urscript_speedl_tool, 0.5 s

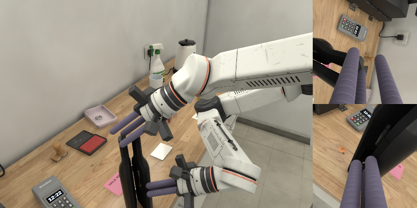R -13 546 435, -87 45 18, -36 -85 39, 9. L -88 369 457, -75 66 0, -66 -75 -7, 29. Camera 680, 0 52 86, 100 0 0

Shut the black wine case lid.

speedl(in_tool([0.034, 0.002, 0.028, -0.09, -0.24, 0.27]), a=5) # right
rq_move(255) # right
speedl(in_tool([0.001, 0.000, 0.000, 0.00, 0.00, 0.00]), a=5) # left
rq_move(216) # left
